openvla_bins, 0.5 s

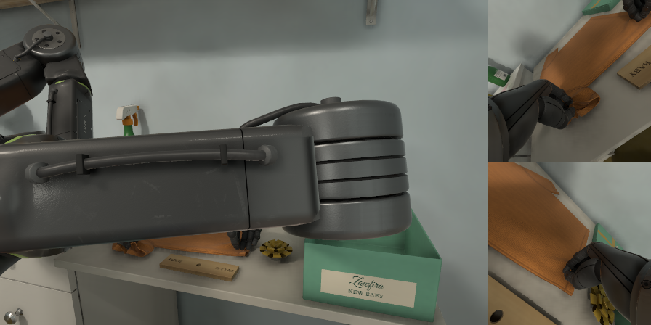R -15 177 634, 2 97 23, 30 -22 93, 0, tips 13 43 100, 17 48 104, 3 46 103, -10 47 102, -23 49 92. L -250 179 641, 2 97 23, -31 22 -92, 0, tips 15 -43 99, 18 -52 105, 3 -47 103, -10 -46 102, -23 -48 92. Base. Camera 326, -2 -97 -22

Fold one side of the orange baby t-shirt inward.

128 128 129 128 128 128 0 123 107 144 129 138 134 128 130 132 128 124 128 128 123 128 128 127 129 128 128 128 0 129 126 127 128 130 127 128 129 128 128 130 128 128 129 128 128 128 128
